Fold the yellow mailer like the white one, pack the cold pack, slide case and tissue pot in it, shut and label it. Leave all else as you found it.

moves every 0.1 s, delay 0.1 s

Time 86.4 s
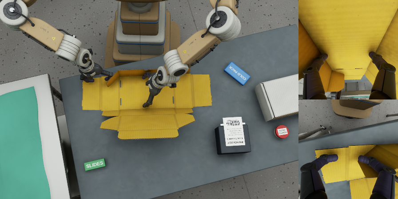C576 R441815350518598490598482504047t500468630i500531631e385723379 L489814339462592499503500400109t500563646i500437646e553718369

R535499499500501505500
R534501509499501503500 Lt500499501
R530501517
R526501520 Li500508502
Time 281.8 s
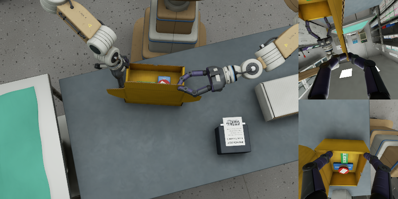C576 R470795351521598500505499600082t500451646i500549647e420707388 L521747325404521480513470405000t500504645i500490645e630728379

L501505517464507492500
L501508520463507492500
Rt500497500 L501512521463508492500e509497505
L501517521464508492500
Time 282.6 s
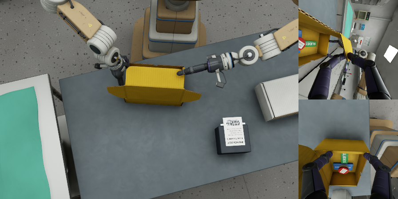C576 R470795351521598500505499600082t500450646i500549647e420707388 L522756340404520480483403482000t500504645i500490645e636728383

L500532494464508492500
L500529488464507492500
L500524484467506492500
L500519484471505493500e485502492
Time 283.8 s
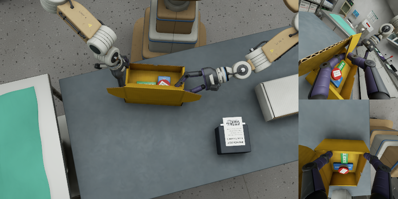C576 R470795351521598500505499600082t500450646i500549646e420707388 L522773333404519480472429564000t500503644i500490646e628733379

L502493513524495503500
L502488517532494505500
L502483516535493506500
L501480513536492507500
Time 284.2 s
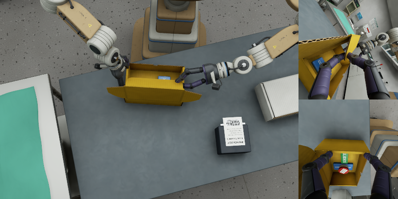C576 R470795351521598500505499600082t500451646i500549646e420707388 L522770338404520480473411538000t500503644i500489646e632732381

L501480510531493506500
Rt500497501 L501484507523495504500t500483490i500530481
L500491503512498502500
L500496501
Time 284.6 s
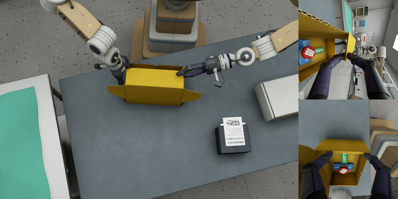C576 R470795351521598500505499600082t500451646i500549646e420707388 L522762342404521480480402495000t500503645i500489646e636730383

Ri500499502 L500498501501500500500
hold
Rt500497500
Lt500487493i500524487
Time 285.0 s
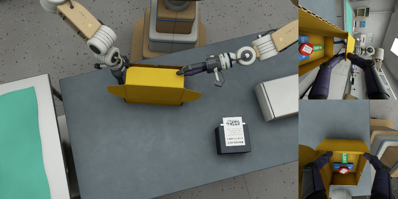C576 R470795351521598499505499600082t500451646i500549647e420707388 L522762342404521480480402491000t500503645i500490646e636730383

Lt500495498i500509497
Lt500501500i500499500
Lt500503500i500497500
Ri500499501 Lt500505500i500495500
Lt500520500i500483500
Lt500522500i500483500
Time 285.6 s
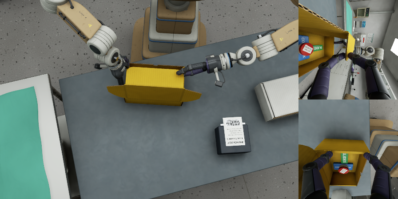C576 R470795351521598500505499600082t500451646i500549647e420707388 L522762342404521480480402491005t500508645i500486646e637730384

Lt500520500i500489500
Lt500508500
hold
L500499501
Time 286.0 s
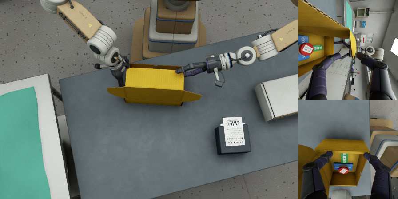C576 R470795351521598500505499600082t500451646i500549647e420707388 L522762342404521480480402491040t500529645i500472647e637730384

Rt500496499 L502498501
Ri500499500 L505497502
L515495504
L524494506
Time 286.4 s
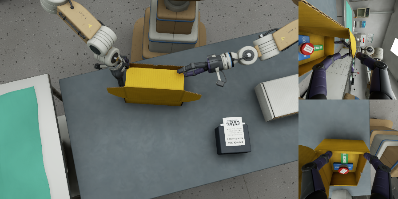C576 R470795351521598500505499600083t500450645i500549646e420707388 L524761343404521480480402491040t500529646i500472647e638730384

L525494506
Rt500498501 L519495506
Ri500499502 L510496503
Rt500499501 L503498501
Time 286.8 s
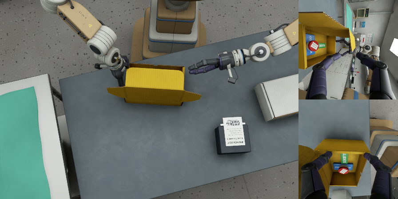C576 R470795351521598500505499600083t500449645i500549646e420707388 L534759345404521480481402491040t500529646i500472647e645728390

hold
hold
Ri500498502
Rt500499501
R499503502t500511501i500487501 L500499500504499500500
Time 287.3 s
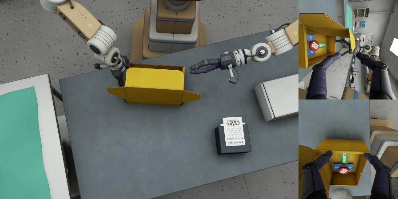C576 R470795351521598500505499600083t500450646i500549646e420707388 L534759345404521480481402491040t500529646i500472647e646727391

R498496502499500500500t500512500i500488500 L502500497510497499500
R497484502e497488504 L505501492517495497500e497491496
R495468502499500499500t500506499i500489499 L507501489525494496500e496487494
R492457502499501498500t500510500i500489500 L509502488530492496500e494488493
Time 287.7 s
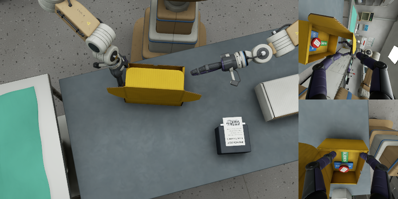C576 R469791350521598499506500600061t500461646i500538647e419705389 L536760342406527480479406472040t500529646i500472647e646726390

R490452500499501497500t500503499i500494499 L510502486532490495500e492488491
R487454496499501495500t500514498i500481496 L510503485532489495500e491488491
R483457491498502490500t500502500i500499500 L510503485532487495500
R480462485497504484500t500509499i500488498 L510502485531486494500
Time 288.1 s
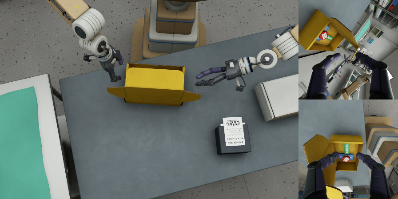C576 R464771349527596496507502600037t500471645i500525645e414696395 L541762335411542483482432429040t500529646i500472647e644720388

R477471479496505479500t500499501i500505502 L509503485531485494500
R474485475495506475500 L509503485530484494500
R473500473494506472500 L509503486528484494500
R476510476494506475500 L508502488524486495500
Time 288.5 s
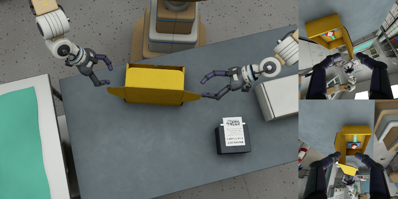C576 R455761339556582488516504599037t500472646i500526646e404698403 L545764328418556486497472404040t500529646i500472647e639716384

R480513481495505480500 L506501491519488495500
R489510489497504487500 L505500495512492497500
R496504496
hold
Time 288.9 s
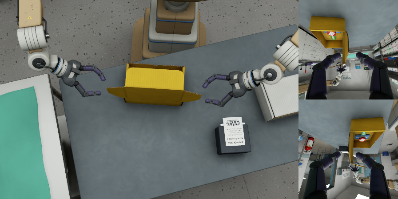C576 R448765331574564480523504597039t500471646i500528647e400710404 L547765324423563489512496401040t500529646i500472647e634713380

hold
R501500501500500500500
R501500501
hold
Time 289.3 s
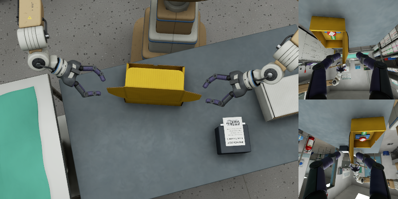C576 R448765331574564479523504597039t500471646i500528647e400710404 L548765324424563489511496401040t500529646i500472647e633713380

hold
R501498502
R502498502 L502499501
hold
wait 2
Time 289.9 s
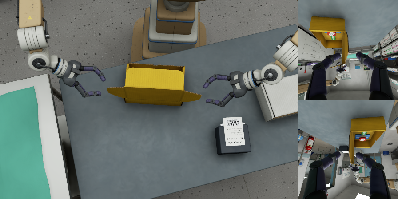C576 R448765331574564479523504597039t500471646i500528647e400710404 L548765324424563489511496401040t500529646i500472647e634713380

R506502501t500505500i500495500 L496503501t500496500i500505500
R511507500 L491507501
R515511498i500495500 L486511501i500505500
R517513498t500505500i500495500 L484513501t500496500i500505500
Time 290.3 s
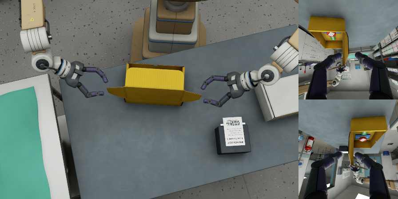C576 R451768330574564479523504597032t500476646i500524647e400712404 L545768324424563489511496401033t500525645i500476647e632714379

R515510498i500495500 L486512501500501500500i500505500
R511507499t500504500i500495500 L491507501t500496500i500505500
R507503501t500504500i500495500 L495503501t500496501i500505500
Rt500504500i500495500 Li500505500
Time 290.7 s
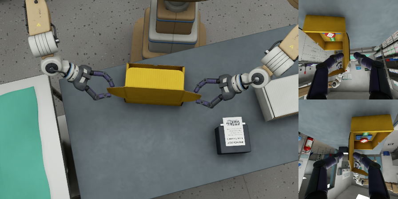C576 R457773329574564480523504597021t500481646i500518647e402715402 L539773324424564490510496401022t500521646i500482647e627717377

R501498502500501500500t500504500i500495500 Lt500496500i500505500
Rt500504500i500495500 Lt500495500i500505500
Rt500504500i500495500 Lt500494500i500505500
Rt500504500i500495500 Lt500495500i500505500
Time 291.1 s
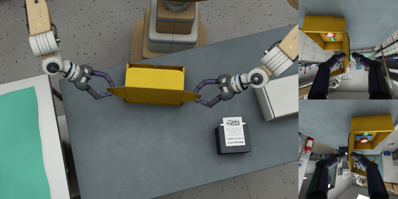C576 R457772329574564479524504597011t500485646i500513647e401715402 L539773324424564489510496401013t500516646i500487647e627717377

Rt500504500i500495500 Lt500495500i500505500
Rt500504500i500495500 Lt500495500i500505500
Rt500504500i500494500 Lt500495500i500505500
Rt500504500 Lt500495500i500505500
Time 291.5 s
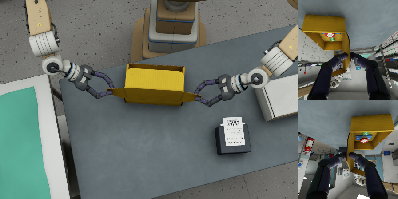C576 R457772329574564479524504597002t500490646i500508647e401715402 L539772324424564489510496401002t500510646i500492647e627717377

Rt500503498i500494497 Lt500495498i500507497
R501499501t500511494i500482490 Lt500488493i500519489
R501499501500501500500t500519489i500472482 L500499502500499500500t500480488i500530480
R501499504500506500500t500521488i500469480 L500499504500493500500t500479487i500531479
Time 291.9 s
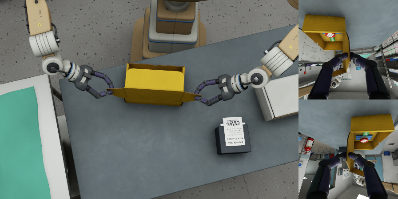C576 R457773329574564479525504597000t500491645i500506646e401715402 L539773324424564489511496401000t500508646i500494646e627718377

R502499507500512500500 L501499507500487500500t500479488i500530480
R503499511500520499500 L500499511500480501500i500530481
R504499513499525499500i500471481e479508532 L499500513500475501500e514506508
R506500515499527499500 L497500515500473501500
